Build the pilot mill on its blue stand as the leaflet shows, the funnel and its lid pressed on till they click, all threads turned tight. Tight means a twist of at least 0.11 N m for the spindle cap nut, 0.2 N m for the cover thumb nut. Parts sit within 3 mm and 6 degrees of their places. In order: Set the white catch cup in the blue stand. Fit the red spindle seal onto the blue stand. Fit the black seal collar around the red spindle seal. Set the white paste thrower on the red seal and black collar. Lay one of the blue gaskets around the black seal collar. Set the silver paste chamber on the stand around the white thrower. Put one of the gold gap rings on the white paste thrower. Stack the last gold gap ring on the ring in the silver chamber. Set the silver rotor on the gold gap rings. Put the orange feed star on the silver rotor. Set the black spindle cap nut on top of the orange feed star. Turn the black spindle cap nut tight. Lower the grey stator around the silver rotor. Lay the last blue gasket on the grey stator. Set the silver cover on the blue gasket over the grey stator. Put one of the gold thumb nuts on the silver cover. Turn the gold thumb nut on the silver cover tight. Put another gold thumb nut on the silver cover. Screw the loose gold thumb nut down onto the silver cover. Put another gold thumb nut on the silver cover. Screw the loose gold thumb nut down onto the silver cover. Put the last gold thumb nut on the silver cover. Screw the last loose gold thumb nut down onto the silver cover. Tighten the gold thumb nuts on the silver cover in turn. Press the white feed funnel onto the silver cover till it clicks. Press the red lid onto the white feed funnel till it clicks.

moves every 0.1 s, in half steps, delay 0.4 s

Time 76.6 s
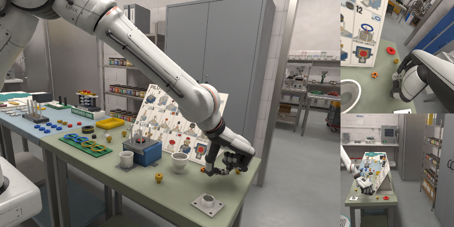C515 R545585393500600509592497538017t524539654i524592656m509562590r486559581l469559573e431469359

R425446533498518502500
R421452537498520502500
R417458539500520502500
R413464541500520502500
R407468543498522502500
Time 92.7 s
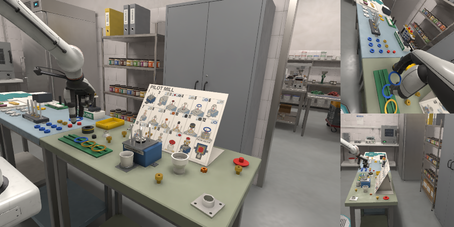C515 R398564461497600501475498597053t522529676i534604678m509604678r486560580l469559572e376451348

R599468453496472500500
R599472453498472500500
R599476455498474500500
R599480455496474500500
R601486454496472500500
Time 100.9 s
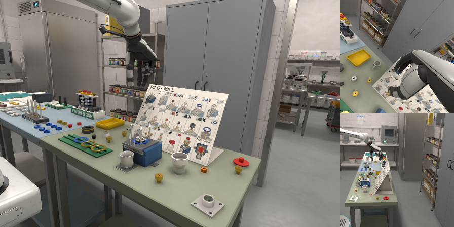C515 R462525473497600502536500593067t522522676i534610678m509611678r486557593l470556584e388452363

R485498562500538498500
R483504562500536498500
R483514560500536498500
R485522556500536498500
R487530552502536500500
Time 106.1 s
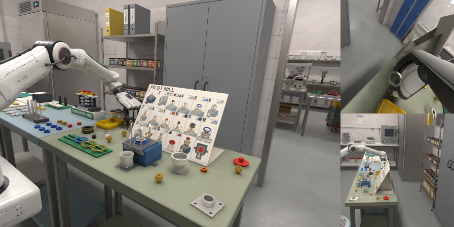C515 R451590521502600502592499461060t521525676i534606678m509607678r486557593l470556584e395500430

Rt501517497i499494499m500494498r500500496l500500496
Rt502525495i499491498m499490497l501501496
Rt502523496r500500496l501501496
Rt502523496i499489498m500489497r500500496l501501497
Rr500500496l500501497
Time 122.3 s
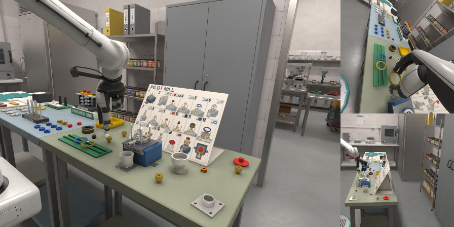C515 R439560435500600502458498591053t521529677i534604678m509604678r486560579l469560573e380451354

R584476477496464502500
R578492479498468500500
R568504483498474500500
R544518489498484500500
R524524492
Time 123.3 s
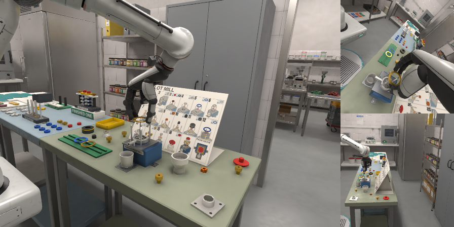C515 R474552426498600502418498557053t521529677i534604678m509604678r486560579l469560573e414461369

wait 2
R498502498500498500500
R496508498t502507499i499496499r500501500
R496518498
R498524498
R498534500
R500542500
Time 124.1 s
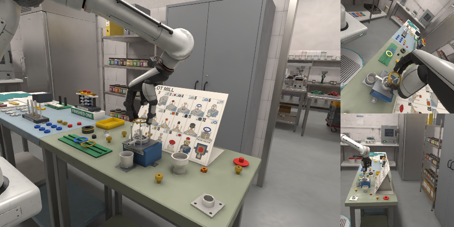C515 R474552426499600501417498556053t521529677i534604678m509604678r486560579l469560573e415461370

R498546498
R498542498
R498532498t499507499
R498520498
R498508498
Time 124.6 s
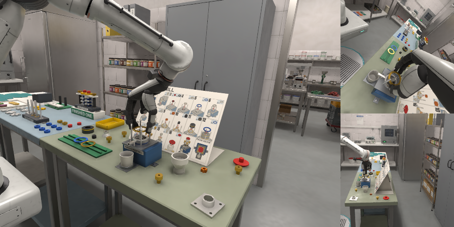C515 R474562426498600501417498556053t523529677i533604678m509604677r486561580l469560573e417462371

hold
hold
Rt500505500i500498500m500498500
Rt500502500i500499500m500499500
Rt500499500i500501500m500501500
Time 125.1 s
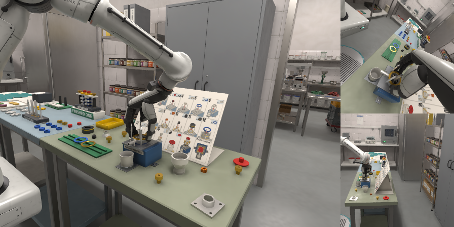C515 R474569426499600501417498556053t522529677i533603678m509604677r486561580l469560573e419464372

Ri500501500m500501500
Rt500498500i500502500m500502500
Rt500498500i500503500m500503500
Rt500497500i500503500m500503500
Rr500498503l500499502
Ri500501500m500501500r500499505l501497507
Ri500501500m500501500r500496507l500498504
Rr500498508l501498507
Rr500499507l501499506
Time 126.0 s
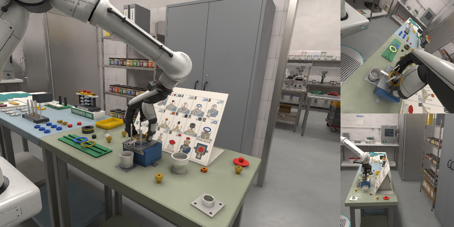C515 R474569426499600501417498556061t521525677i534608678m509608678r486561580l469560573e419464372

Rl501499505
Rr500500503
Rl501500501
R498496500t500498500i500502500m500502500
R498480500500502500500l500500501
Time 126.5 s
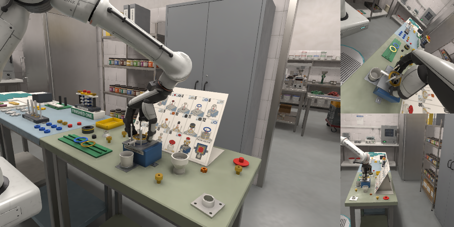C515 R474569426499600501417498556063t521524677i534609678m509609678r486557591l469556583e419464372

R498460498500508500500
R496446498500520498500
R494438500500532500500
R492434500500536500500
R488432502500538500500
R484434504500538500500
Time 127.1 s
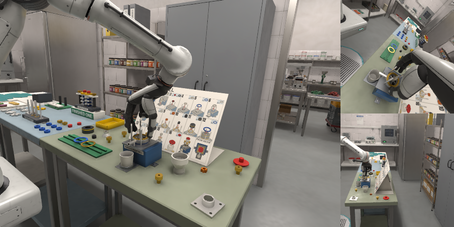C515 R474563426499600501420498560067t521522677i534610678m509611678r486557593l470556585e417462371

R480436506502538500500
R474440508502536498500
R468442510500536498500
R460448513500538500500
R454454515502538500500
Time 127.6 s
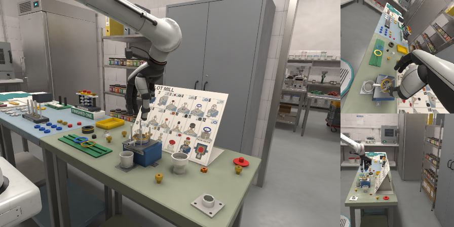C515 R471545427499600501446499584067t521522677i534611678m509611678r486557593l470556585e404456364

R446464517502536500500
R442474517500538498500
R442486519500538498500
R440494521502536500500
R438504521502536500500
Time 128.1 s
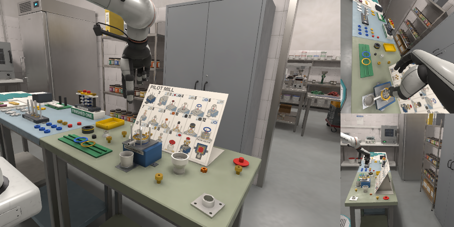C515 R461532431500600501480499598067t521522677i534611678m509611678r486557593l470556585e384451355

R438510521502538500500
R442516519502536500500
R446522519502536500500
R452526517502534500500
R456528515502532500500
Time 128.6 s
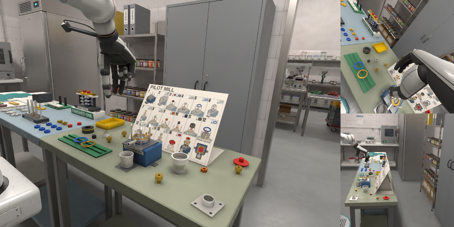C515 R444530436500600500516500599067t521522677i534611678m509611678r486557593l470556585e364453343

R460528515500530500500
R462532515500528500500
R466534513502528500500
R468538512502530500500
R470542512500532502500
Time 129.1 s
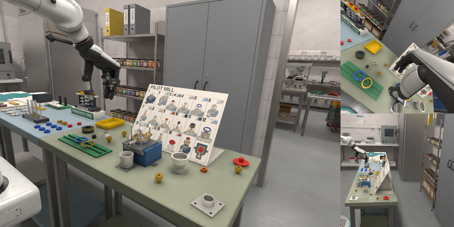C515 R431537441501600500547500588067t521522677i534611678m509611678r486557593l470556585e358457328

R472548512500534502500
R472554512500536500500
R476558510500536500500
R482558508502536500500
R484566506502536500500
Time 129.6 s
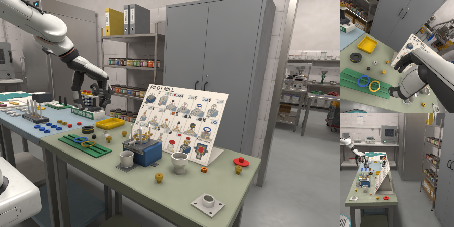C515 R422548444501600500571500571067t521522677i534611678m509611678r486557593l470556585e366457323

R486576506500532500500
R492572504500524502500
R496558502500516502500
R498534500
R498514498500502500500
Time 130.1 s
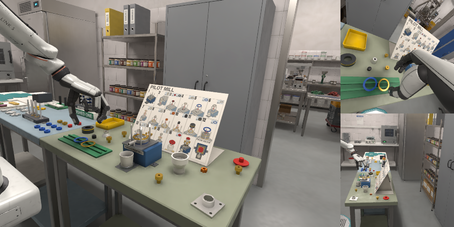C515 R416565446502600500590499543067t521522677i534611678m509611678r486557593l470556585e375453335

R500500498
hold
hold
hold
hold
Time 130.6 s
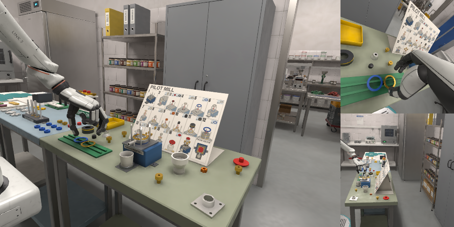C515 R415576447501600499594499533067t521522677i534611678m509611678r486557593l470556585e377451348

hold
R500516498
R500534496
R500548496
R500548498
R500536498
R500522498
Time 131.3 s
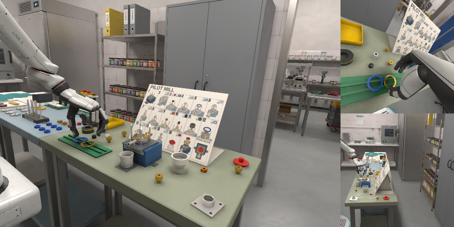C515 R415578446501600499594499533067t521522677i534611678m509611678r486557593l470556585e378451349

R500510500
R500502498
hold
Rt500503500i500497500m500497500
Rt500506500i500495500m500495500
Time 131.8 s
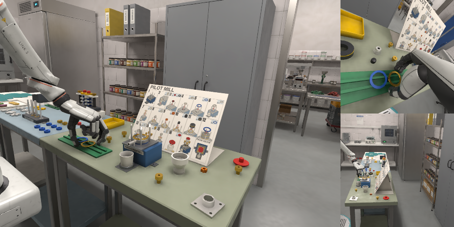C515 R414588446501600499594499533067t521522677i534611678m509611678r486557593l470556585e378451358

Ri500495500m500495500
Rt500505500i500495500m500495500
Rt500505500i500495500m499500500
Rt500505500i500495500
Rt500501500i500499500m500498500
Rt500505499i500498499m500495499r500500499l501500498
